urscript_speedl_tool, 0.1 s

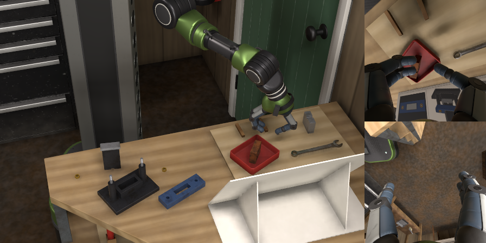R -561 1101 1056, 0 100 0, -8 0 -100, 126, tips 0 -75 146, 12 74 147, -12 74 147. L 263 1198 1270, -11 99 3, 96 12 -25, 31, tips 0 25 130, 12 -24 130, -12 -24 130. Base. Camera 1285, 0 67 74, 100 0 0

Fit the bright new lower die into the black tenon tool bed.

speedl(in_tool([0.000, 0.000, 0.000, 0.00, 0.00, 0.00]), a=5) # right
rq_move(0) # right
set_thumb([0.000, 0.000, 0.000]) # right
set_index([0.000, 0.000, 0.000]) # right
set_middle([0.000, 0.000, 0.000]) # right
speedl(in_tool([0.160, 0.159, -0.009, 0.00, -0.06, -0.49]), a=5) # left
rq_move(191) # left
set_thumb([0.000, 0.000, 0.000]) # left
set_index([0.000, 0.000, 0.000]) # left
set_middle([0.000, 0.000, 0.000]) # left
set_base([0.000, 0.000, 0.00])
